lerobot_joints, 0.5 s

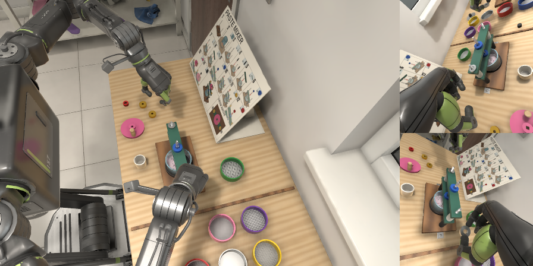R joints 82 64 -79 122 89 -57 1, 414 -156 177, 1 2 -100, 54 84 2, 9, tips 18 29 107, 18 62 108, 6 45 65, -10 42 58, -22 41 52. L joints 82 65 -78 128 82 -63 16, 393 166 175, -4 3 -100, -66 75 5, 20, tips 17 -22 106, 17 -71 108, 6 -43 74, -10 -40 66, -22 -39 59. Torso joints 384. Base. Camera 365 -436 916, 15 51 -85, 97 -26 2
{"right_j1.pos": 81.9, "right_j2.pos": 63.6, "right_j3.pos": -78.8, "right_j4.pos": 122.4, "right_j5.pos": 88.7, "right_j6.pos": -56.8, "right_j7.pos": 1.2, "right_grip.pos": 10, "right_thumb_x.pos": 17.5, "right_thumb_y.pos": 29.2, "right_thumb_z.pos": 106.8, "right_index_x.pos": 17.9, "right_index_y.pos": 62.5, "right_index_z.pos": 108.3, "right_middle_x.pos": 6.4, "right_middle_y.pos": 44.7, "right_middle_z.pos": 64.6, "right_ring_x.pos": -9.8, "right_ring_y.pos": 41.9, "right_ring_z.pos": 57.6, "right_little_x.pos": -21.8, "right_little_y.pos": 41.0, "right_little_z.pos": 52.1, "left_j1.pos": 82.2, "left_j2.pos": 65.0, "left_j3.pos": -78.0, "left_j4.pos": 128.3, "left_j5.pos": 82.0, "left_j6.pos": -62.8, "left_j7.pos": 15.8, "left_grip.pos": 21, "left_thumb_x.pos": 16.8, "left_thumb_y.pos": -22.4, "left_thumb_z.pos": 106.3, "left_index_x.pos": 17.0, "left_index_y.pos": -71.4, "left_index_z.pos": 108.1, "left_middle_x.pos": 6.2, "left_middle_y.pos": -43.4, "left_middle_z.pos": 74.0, "left_ring_x.pos": -9.7, "left_ring_y.pos": -40.0, "left_ring_z.pos": 65.9, "left_little_x.pos": -21.6, "left_little_y.pos": -39.1, "left_little_z.pos": 59.2, "t1.pos": 383.7, "forward.pos": 0.0, "left.pos": 0.0, "turn_left.pos": 0.0}

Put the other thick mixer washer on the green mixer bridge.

{"right_j1.pos": 82.0, "right_j2.pos": 52.0, "right_j3.pos": -80.1, "right_j4.pos": 121.5, "right_j5.pos": 76.9, "right_j6.pos": -58.9, "right_j7.pos": 17.5, "right_grip.pos": 0, "right_thumb_x.pos": 17.2, "right_thumb_y.pos": 31.6, "right_thumb_z.pos": 105.0, "right_index_x.pos": 18.7, "right_index_y.pos": 57.7, "right_index_z.pos": 106.0, "right_middle_x.pos": 6.4, "right_middle_y.pos": 44.7, "right_middle_z.pos": 64.6, "right_ring_x.pos": -9.9, "right_ring_y.pos": 41.3, "right_ring_z.pos": 57.8, "right_little_x.pos": -21.5, "right_little_y.pos": 41.0, "right_little_z.pos": 52.0, "left_j1.pos": 70.9, "left_j2.pos": 89.9, "left_j3.pos": -80.8, "left_j4.pos": 133.7, "left_j5.pos": 81.6, "left_j6.pos": -44.8, "left_j7.pos": 2.4, "left_grip.pos": 21, "left_thumb_x.pos": 17.2, "left_thumb_y.pos": -21.8, "left_thumb_z.pos": 106.7, "left_index_x.pos": 17.0, "left_index_y.pos": -71.4, "left_index_z.pos": 108.1, "left_middle_x.pos": 6.3, "left_middle_y.pos": -43.6, "left_middle_z.pos": 73.3, "left_ring_x.pos": -9.8, "left_ring_y.pos": -40.0, "left_ring_z.pos": 66.1, "left_little_x.pos": -21.5, "left_little_y.pos": -39.2, "left_little_z.pos": 59.3, "t1.pos": 383.7, "forward.pos": 0.0, "left.pos": -0.1, "turn_left.pos": 0.0}
